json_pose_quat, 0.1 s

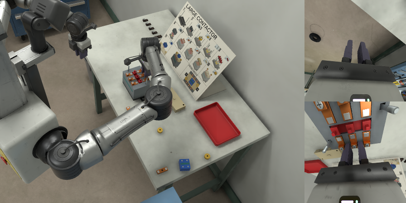R 625 -42 102, 0 0 -100, 31 95 0, 18. L 430 198 175, 0 0 -100, 2 -100 0, 18. Base. Camera -124 -655 1188, 48 35 -81, 69 -72 9
{"right": {"position": [0.625, -0.042, 0.102], "rotation": [0.002, -0.157, -0.988, 0.001], "gripper": 0.018}, "left": {"position": [0.430, 0.198, 0.175], "rotation": [0.000, -1.000, -0.012, 0.000], "gripper": 0.018}, "base": [0.000, 0.000, 0.000]}

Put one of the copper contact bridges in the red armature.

{"right": {"position": [0.620, -0.048, 0.126], "gripper": 0.028}}
